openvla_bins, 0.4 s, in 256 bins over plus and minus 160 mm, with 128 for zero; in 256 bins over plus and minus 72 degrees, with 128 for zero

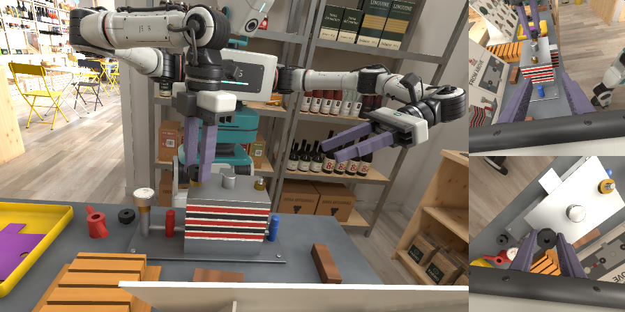R -76 30 482, -13 91 40, 71 36 -61, 36. L 226 -13 535, -92 39 8, -9 -40 91, 56. Base. Camera 1265, 12 -91 -39

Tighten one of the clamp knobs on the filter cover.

128 128 128 125 148 137 53 128 128 128 128 128 128 111 128 128 128
